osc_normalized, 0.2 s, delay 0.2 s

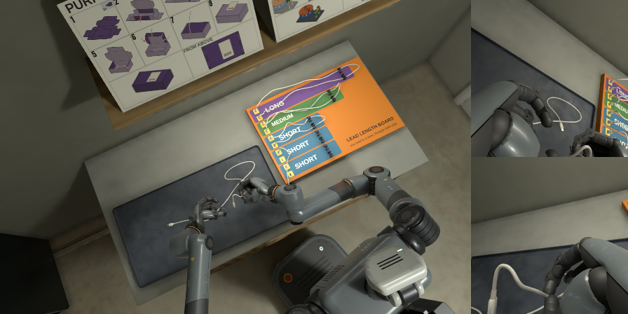R 518 93 134, 16 76 -63, 90 -38 -23, 0, tips 17 39 107, 24 50 109, 6 45 63, -14 43 56. L 530 174 199, -22 -89 -40, -79 -8 61, 15, tips 17 -25 108, 26 -68 109, 6 -44 75, -13 -40 67. Base. Camera 286 218 1508, 25 -14 -96, -63 -77 -5

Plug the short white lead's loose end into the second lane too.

[0.000, 0.000, 0.000, 0.000, 0.000, 0.000, 0.99, 0.000, 0.000, 0.000, 0.000, 0.000, 0.000, 0.000, 0.000, 0.000, 0.000, 0.000, 0.000, -0.041, -0.001, -0.030, -0.035, 0.149, 0.075, 0.75, 0.003, -0.040, -0.001, -0.006, 0.013, 0.000, 0.000, 0.000, 0.000, 0.000, 0.000, 0.000, 0.000, 0.000, 0.000]
